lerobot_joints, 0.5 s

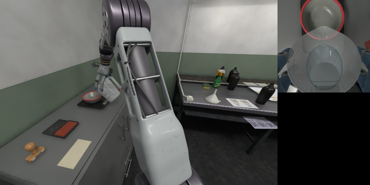R joints 25 30 79 12 63 33, 921 -235 164, 20 11 -97, 47 -89 0, 111, tips 18 -64 147, 18 63 146, -18 60 147, -18 -59 147. Torso joints 316. Base. Camera 299 120 466, 57 -67 -48, -76 -65 0
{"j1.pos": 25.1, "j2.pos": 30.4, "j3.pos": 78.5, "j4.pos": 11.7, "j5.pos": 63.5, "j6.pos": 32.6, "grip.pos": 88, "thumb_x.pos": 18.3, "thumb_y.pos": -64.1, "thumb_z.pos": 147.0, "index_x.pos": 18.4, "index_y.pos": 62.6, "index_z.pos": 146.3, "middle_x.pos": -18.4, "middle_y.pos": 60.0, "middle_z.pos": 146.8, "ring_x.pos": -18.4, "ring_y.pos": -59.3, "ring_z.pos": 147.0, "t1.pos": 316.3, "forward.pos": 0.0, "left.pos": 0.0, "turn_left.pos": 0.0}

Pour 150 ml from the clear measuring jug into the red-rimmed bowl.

{"j1.pos": 21.9, "j2.pos": 34.9, "j3.pos": 72.1, "j4.pos": 4.4, "j5.pos": 69.8, "j6.pos": 38.9, "grip.pos": 76, "thumb_x.pos": 18.5, "thumb_y.pos": -36.9, "thumb_z.pos": 149.0, "index_x.pos": 18.4, "index_y.pos": 18.9, "index_z.pos": 145.5, "middle_x.pos": -18.4, "middle_y.pos": 18.4, "middle_z.pos": 144.6, "ring_x.pos": -18.4, "ring_y.pos": -17.9, "ring_z.pos": 144.5, "t1.pos": 316.3, "forward.pos": -0.2, "left.pos": -0.1, "turn_left.pos": 0.0}
